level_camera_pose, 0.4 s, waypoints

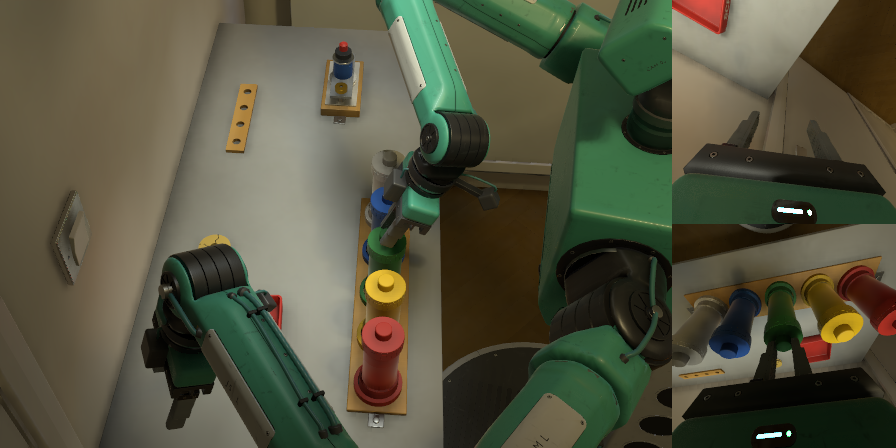R 87 915 767, -36 93 2, -7 0 -100, 22. L -199 873 474, -31 94 -11, 34 0 -94, 71. Camera 1085, 1 76 65, 100 -1 0
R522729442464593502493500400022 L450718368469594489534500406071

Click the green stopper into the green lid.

R522725442464593502493500400014
